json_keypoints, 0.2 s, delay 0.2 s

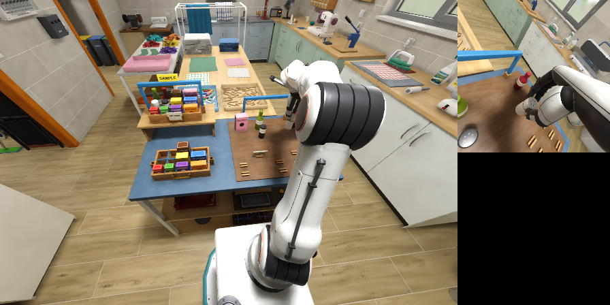R 673 -280 179, 1 -2 -100, 50 -87 2, 28, tips 21 42 176, 34 91 178, 9 91 178, -14 58 81, -31 58 73. Base. Camera 19 147 686, 64 -7 -76, -11 -99 0
{"arm": {"points": [671.7, -277.7, 298.6, 661.0, -259.7, 178.0, 684.7, -301.2, 179.2], "thumb": [21.3, 41.8, 176.4], "index": [34.2, 90.6, 178.1], "middle": [8.8, 91.1, 177.7], "ring": [-13.7, 58.2, 81.1], "little": [-30.7, 58.4, 73.3]}, "base": [0.0, 0.0, 0.000]}

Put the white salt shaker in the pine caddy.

{"arm": {"points": [652.2, -180.2, 310.5, 643.9, -167.6, 190.3, 660.3, -196.2, 190.7], "thumb": [23.2, 61.0, 171.0], "index": [32.2, 80.5, 175.3], "middle": [8.3, 82.9, 174.7], "ring": [-14.5, 60.5, 79.9], "little": [-30.4, 58.9, 72.3]}, "base": [-0.1, 0.1, 0.000]}
